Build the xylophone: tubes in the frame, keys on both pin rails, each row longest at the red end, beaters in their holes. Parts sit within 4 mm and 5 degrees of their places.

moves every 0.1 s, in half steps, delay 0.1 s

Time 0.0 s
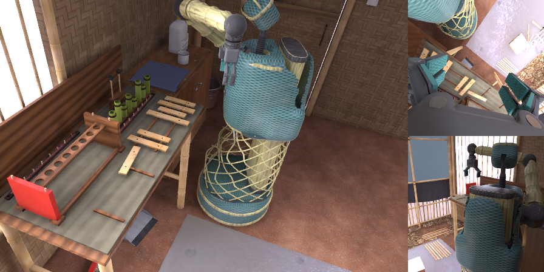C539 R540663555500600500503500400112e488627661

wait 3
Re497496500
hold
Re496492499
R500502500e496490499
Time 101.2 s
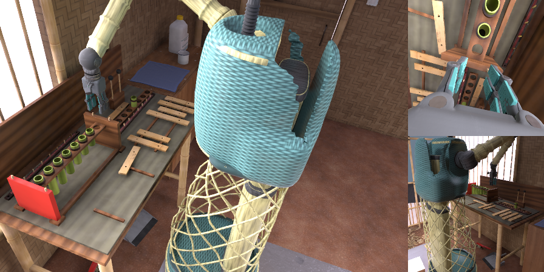C539 R401706546501600501406500533047e454568612

R533530611e548504575
R533532614e552508576
R533532614e555508573
R533530614e558510573
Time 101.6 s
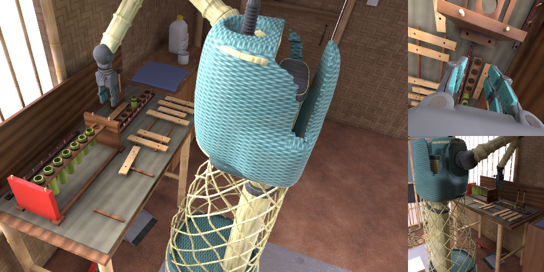C539 R408713571501600501406501533047e464569629

R533530611500500500500e560514572
R533532611e563516569
R533532611e564516565
R533530611e565518563
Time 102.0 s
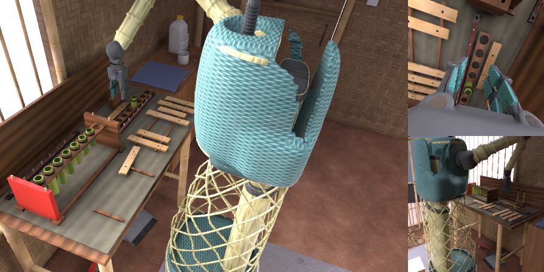C539 R415719595501600501406501533047e476573644

R533530611e566520561
R530534602e559520551
R525538588e547524541
R519540568e532522530
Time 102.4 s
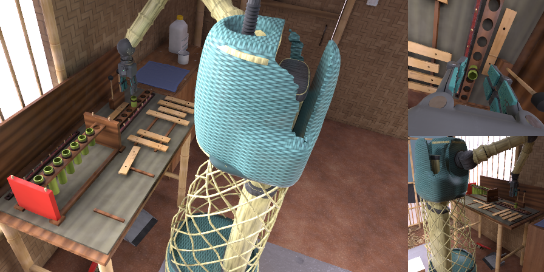C539 R422726618501600501406501533047e490579658

R513542548e514522518
R508538526e501518508
R504528508e496510502
R500518500e496504499
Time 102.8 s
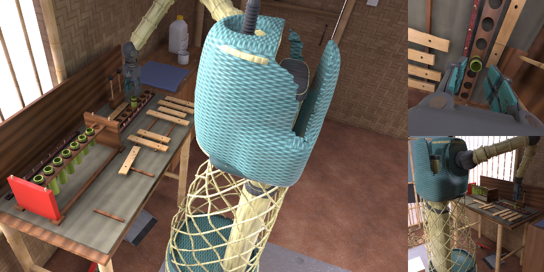C539 R425734628502600501406501533047e493585662

Re498500499
hold
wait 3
R500500497
hold
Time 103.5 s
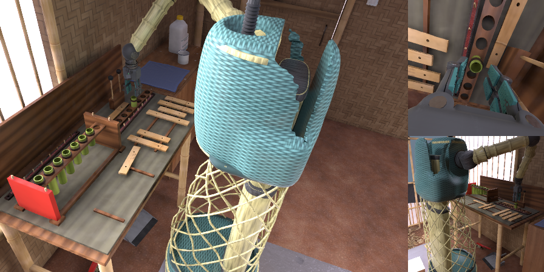C539 R425735627502600501406501533047e492586662

hold
hold
R500512500
R500522500
R502528501
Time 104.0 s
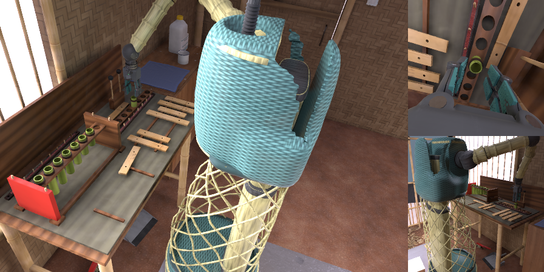C539 R425736627502600501406501533047e492586662

R502530501499500502500
R500532500
R501528498
R501516498
